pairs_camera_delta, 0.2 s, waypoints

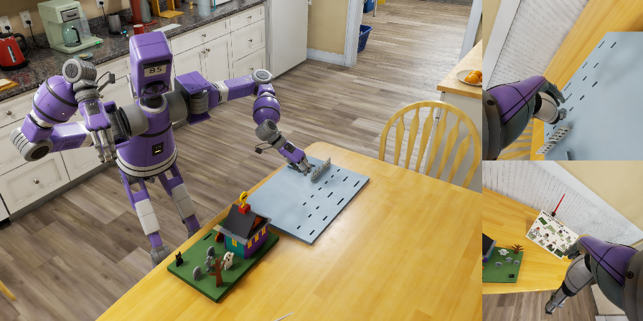R -383 -40 1206, 5 83 56, 43 48 -76, 96, tips 15 -12 123, 21 106 124, 4 106 125, -13 107 122. L 239 42 1727, 36 66 66, -74 -23 63, 15, tips 15 -49 121, 21 -79 125, 4 -80 125, -10 -40 66. Base. Camera 1111, -5 -83 -55

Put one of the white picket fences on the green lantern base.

R: position x=+0 y=+0 z=+0 | L: position x=+41 y=-20 z=+31 rotation rx=-0.2 ry=+0.0 rz=-0.1 grip=+1 thumb thumb_x=+0 thumb_y=+1 thumb_z=+0 index index_x=+0 index_y=+0 index_z=+0 middle middle_x=+0 middle_y=+1 middle_z=+0 ring ring_x=+0 ring_y=+0 ring_z=-1 | base forward=+0 left=+0 turn_left=+0.0
